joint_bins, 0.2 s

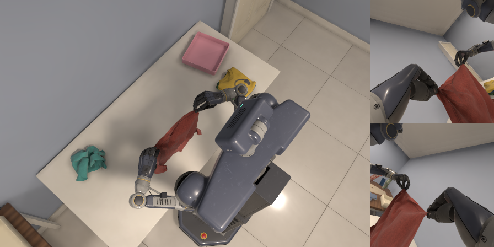R joints 66 -8 -21 114 97 -106 -71, 340 -146 471, 39 74 -54, 25 48 84, 0, tips 13 38 126, 20 48 125, 3 49 126, -12 47 121, -28 49 109. L joints 46 -8 -5 115 97 -102 -72, 343 137 471, 38 -75 -55, -24 49 -84, 0, tips 14 -41 124, 21 -48 125, 4 -50 126, -13 -47 122, -28 -49 109. Torso joints 836. Base. Camera -15 397 1747, 25 -32 -91, -76 -65 2

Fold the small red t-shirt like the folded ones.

134 114 142 138 132 108 128 0 128 128 128 128 128 128 128 128 128 128 128 128 128 128 128 134 113 139 139 133 112 126 1 128 128 128 128 128 128 128 128 128 128 128 128 128 128 128 128 128 128 128
